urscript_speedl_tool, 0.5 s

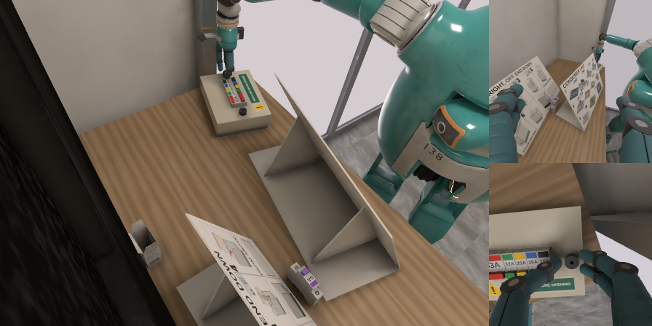R -12 653 870, 0 100 -1, -27 1 96, 24, tips 0 -21 145, 12 20 147, -12 21 146. L 424 326 158, -71 40 58, 63 0 78, 126, tips 0 75 145, 12 -74 147, -12 -74 147. Base. Camera 739, 5 78 62, 100 -7 0

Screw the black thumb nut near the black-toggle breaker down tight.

speedl(in_tool([-0.004, -0.001, -0.001, 0.00, 0.00, -2.23]), a=5) # right
rq_move(206) # right
set_thumb([0.000, 0.000, 0.000]) # right
set_index([0.000, 0.000, 0.000]) # right
set_middle([0.000, 0.000, 0.000]) # right
speedl(in_tool([0.000, 0.000, 0.000, 0.00, 0.00, 0.00]), a=5) # left
rq_move(0) # left
set_thumb([0.000, 0.000, 0.000]) # left
set_index([0.000, 0.000, 0.000]) # left
set_middle([0.000, 0.000, 0.000]) # left
set_base([0.000, 0.000, 0.000])
